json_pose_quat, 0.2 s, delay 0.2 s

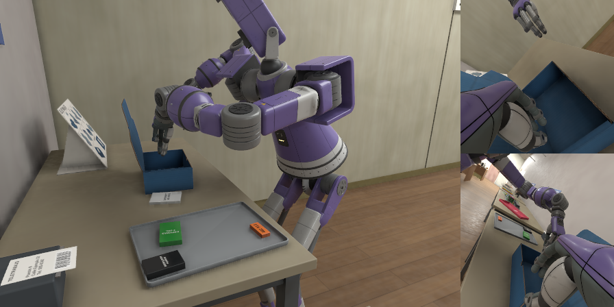R 197 -382 972, 22 26 -94, 60 72 35, 34, tips 15 22 124, 23 71 125, 6 71 125, -10 40 66. L 414 -197 941, 17 -8 -98, 33 95 -2, 8, tips 15 -34 125, 24 -58 127, 6 -57 126, -10 -41 66. Base. Camera 832 754 1230, -57 -77 -29, -80 60 -1
{"right": {"position": [0.197, -0.382, 0.972], "rotation": [0.060, 0.337, 0.925, 0.165], "gripper": 0.034, "thumb": [0.015, 0.022, 0.124], "index": [0.023, 0.071, 0.125], "middle": [0.006, 0.071, 0.125], "ring": [-0.010, 0.040, 0.066]}, "left": {"position": [0.414, -0.197, 0.941], "rotation": [0.093, 0.164, 0.982, -0.024], "gripper": 0.008, "thumb": [0.015, -0.034, 0.125], "index": [0.024, -0.058, 0.127], "middle": [0.006, -0.057, 0.126], "ring": [-0.010, -0.041, 0.066]}, "base": [0.000, 0.000, 0.000]}

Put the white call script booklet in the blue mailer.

{"right": {"position": [0.197, -0.381, 0.973], "rotation": [0.061, 0.337, 0.925, 0.166], "middle": [0.006, 0.070, 0.125]}, "left": {"position": [0.434, -0.157, 0.938], "rotation": [0.059, 0.204, 0.977, -0.021], "gripper": 0.063, "thumb": [0.015, -0.005, 0.124], "index": [0.024, -0.088, 0.125], "middle": [0.006, -0.088, 0.125]}}
